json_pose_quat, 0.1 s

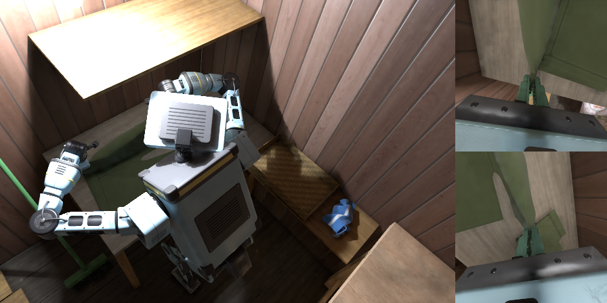R 488 -156 261, 29 -4 -95, 94 -14 30, 5. L 538 278 146, 30 -5 -95, -94 15 -30, 8. Base. Camera -410 444 1446, 35 -47 -81, -69 -72 11
{"right": {"position": [0.488, -0.156, 0.261], "rotation": [0.111, 0.749, 0.645, 0.101], "gripper": 0.005}, "left": {"position": [0.538, 0.278, 0.146], "rotation": [0.099, -0.640, 0.753, -0.117], "gripper": 0.008}, "base": [0.000, 0.000, 0.000]}

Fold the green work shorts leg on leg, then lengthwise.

{"right": {"position": [0.503, -0.157, 0.261], "rotation": [0.113, 0.749, 0.645, 0.102], "gripper": 0.003}, "left": {"position": [0.554, 0.276, 0.147], "rotation": [0.100, -0.640, 0.753, -0.117], "gripper": 0.005}, "base": [-0.013, 0.002, 0.000]}
